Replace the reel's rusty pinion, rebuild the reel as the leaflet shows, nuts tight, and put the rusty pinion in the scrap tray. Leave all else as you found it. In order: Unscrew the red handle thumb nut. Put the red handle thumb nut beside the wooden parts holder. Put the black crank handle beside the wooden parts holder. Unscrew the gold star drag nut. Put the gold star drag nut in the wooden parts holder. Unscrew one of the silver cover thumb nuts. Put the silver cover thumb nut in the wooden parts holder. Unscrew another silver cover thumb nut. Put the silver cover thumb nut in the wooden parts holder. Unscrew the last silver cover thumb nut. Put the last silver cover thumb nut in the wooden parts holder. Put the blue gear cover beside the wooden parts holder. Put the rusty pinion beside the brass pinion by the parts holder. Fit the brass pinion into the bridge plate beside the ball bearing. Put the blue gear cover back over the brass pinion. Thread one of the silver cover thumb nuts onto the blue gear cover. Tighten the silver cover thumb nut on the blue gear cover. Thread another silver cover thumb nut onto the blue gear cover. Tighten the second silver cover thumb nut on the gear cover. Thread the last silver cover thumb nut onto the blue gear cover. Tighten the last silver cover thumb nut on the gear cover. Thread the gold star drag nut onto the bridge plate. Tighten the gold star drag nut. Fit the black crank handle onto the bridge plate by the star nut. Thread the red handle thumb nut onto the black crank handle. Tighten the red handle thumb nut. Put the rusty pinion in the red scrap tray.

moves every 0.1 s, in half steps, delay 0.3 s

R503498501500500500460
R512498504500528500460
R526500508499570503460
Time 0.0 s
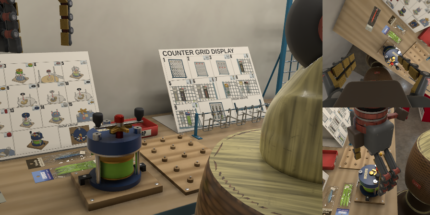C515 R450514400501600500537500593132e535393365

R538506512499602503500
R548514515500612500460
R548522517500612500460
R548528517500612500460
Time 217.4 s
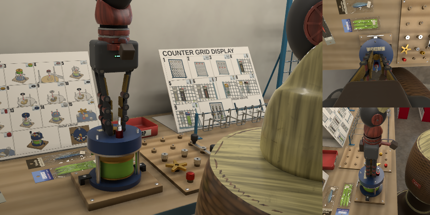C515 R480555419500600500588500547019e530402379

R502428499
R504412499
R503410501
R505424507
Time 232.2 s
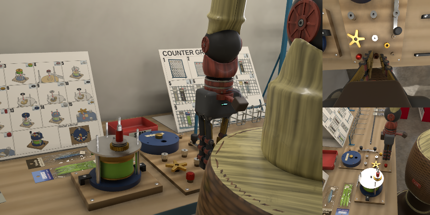C515 R537581428500600500588500547023e547412399

hold
hold
R501498496
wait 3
R502482499
R501466497500502500504
R501460497500520500500
R503464503500542500500
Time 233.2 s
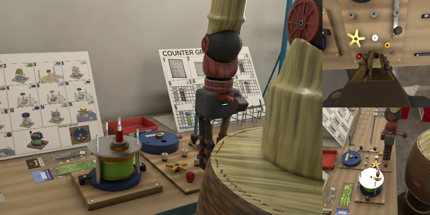C515 R537581428500600500588500547023e547412399

R514470540500554500500
R526476574500556500500
R526494569498556501500
R516510541500552500500
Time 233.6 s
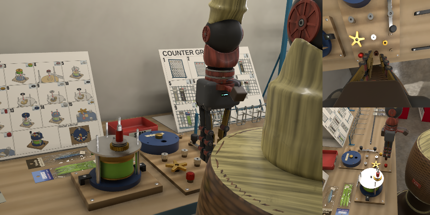C515 R537575428500600500594500535023e549408394

R507526513500534500500
R502532499502516499500
R501526496
R501514497
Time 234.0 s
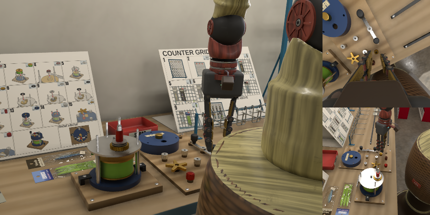C515 R541573440500600500600500496027e551409399

hold
R501500497
hold
hold
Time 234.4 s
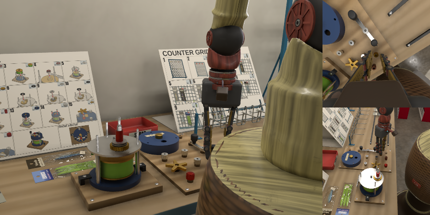C515 R541579441500600500599500489027e550412404

hold
R501506497500496500500
R501516496500494500500
R501520496
R499514498500498500500
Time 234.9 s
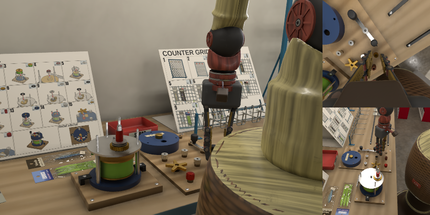C515 R541579441500600500599500489027e550413404

R499506498
hold
hold
R501498497500500500482
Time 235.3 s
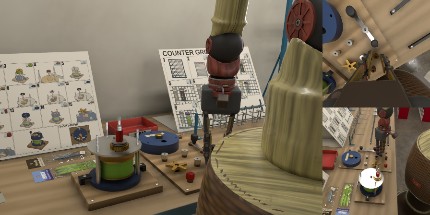C515 R541583441500600500600500492027e549415407

R501498497
hold
hold
hold
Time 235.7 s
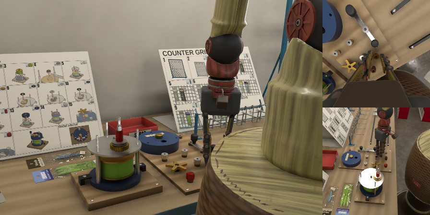C515 R541584440500600500600500492027e549415407

hold
hold
hold
hold
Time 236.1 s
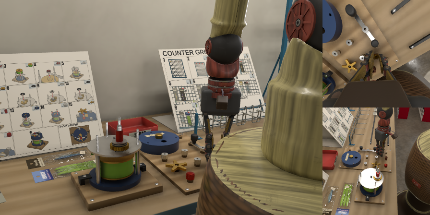C515 R541584440500600500600500492016e549416407

hold
R501478497
R501456497
R499434498
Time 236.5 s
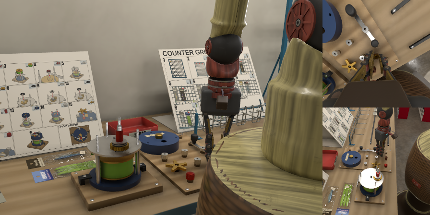C515 R541584440500600500600500492016e549416407

R494426494500498500500
R472428487500494500500
R444434479500490500500
R420440471498488501500
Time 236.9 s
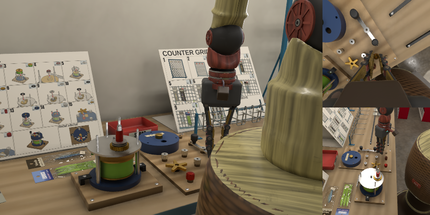C515 R541578440500600500600500492016e550411401

R408438467498486501500
R402438462499488503500
R401438461499488503500
R401438461497488503500
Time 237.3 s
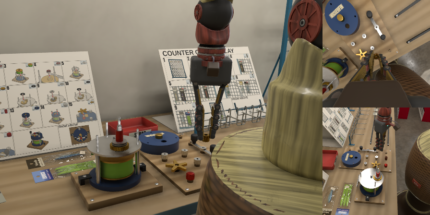C515 R534565438501600501600499497016e549403388

R400436463497488503500
R400438463497488503500
R400442463499486503500
R401450465499486503500
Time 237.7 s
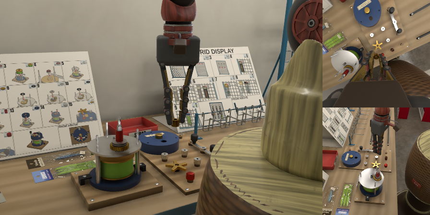C515 R512551429501600501600499507016e546398377

R408462467496488501500
R427488475496488501500
R452516483499490503500
R478542491499494503500
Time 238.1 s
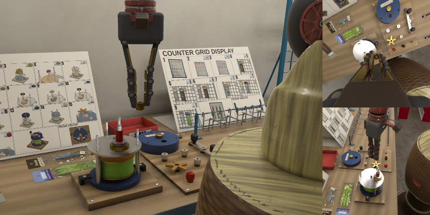C515 R492540422501600501599499515016e544396371

R494550496
R502542499
R502524499
R502508499
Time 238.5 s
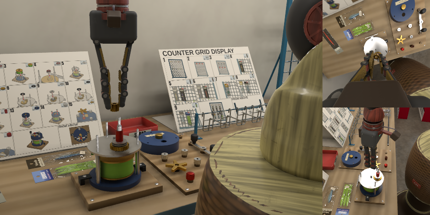C515 R480542418501600500598499522016e538397373

hold
hold
hold
hold
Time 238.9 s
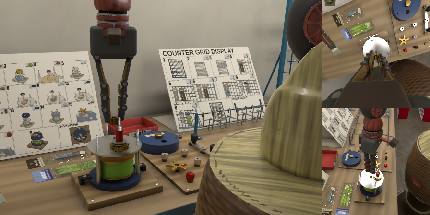C515 R480548418500600500598500522016e534400376

hold
hold
R503498501
hold
Re491494505
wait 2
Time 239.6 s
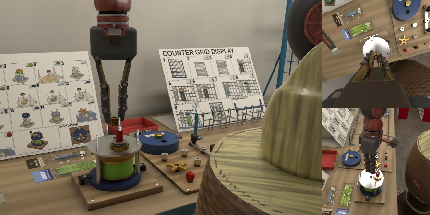C515 R480549418500600500598500522016e534400376

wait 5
R502508499500498500500
R502520499500496500500
R502528499
R502526499501498502500
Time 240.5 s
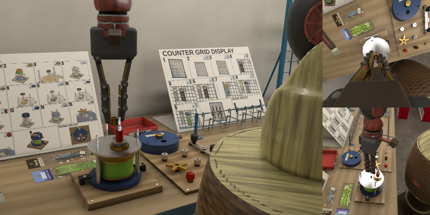C515 R480549419500600500598500522016e534399376

R504520499
R504514499
hold
hold
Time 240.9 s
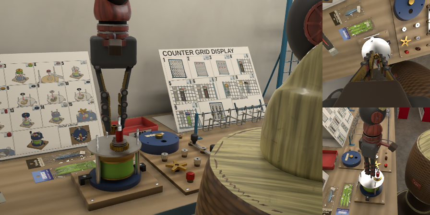C515 R480554419500600500597500524016e530401379

hold
hold
R502506499
R502514499
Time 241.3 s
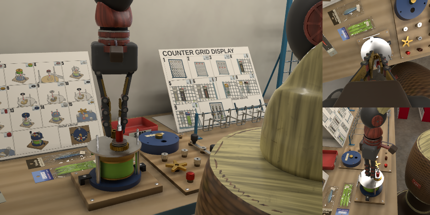C515 R481556418500600500597500524016e530402380

R502518499
R502512499
R502506499
hold
hold
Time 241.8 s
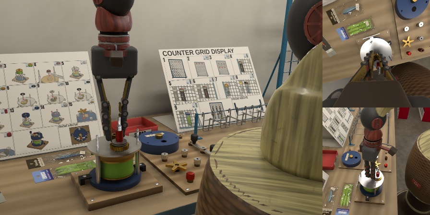C515 R480559418500600500597500524016e528403381

R502498499500500500510
R502496499500500500506
hold
hold
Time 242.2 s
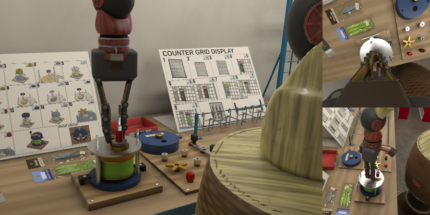C515 R480560419500600500597500524016e527404382

hold
hold
hold
hold
R504480499
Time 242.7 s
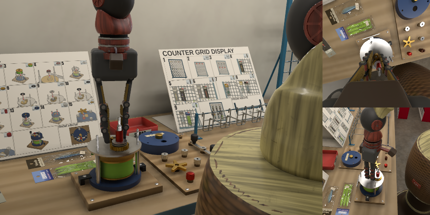C515 R480560419500600500597500524022e527404381

R504458499
R502432499
R502418499500498500507
R503422501
R505436509499496498500
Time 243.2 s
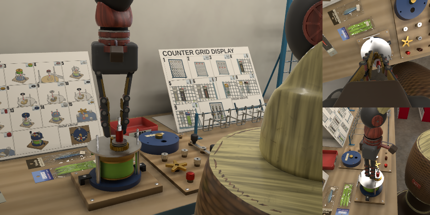C515 R481555418499600500597501524022e530402380

R514466527499494498500
R521494548499492498500
R533522569500490500500
R540536583500490500500
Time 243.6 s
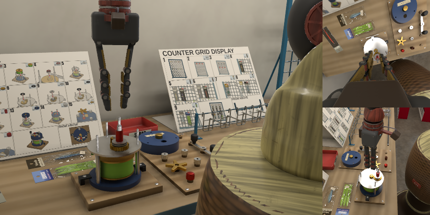C515 R481540419500600500597500526023e538397373

R544544590502490499500
R545548592502490499500
R544550590502490499500
R544552588502492499500
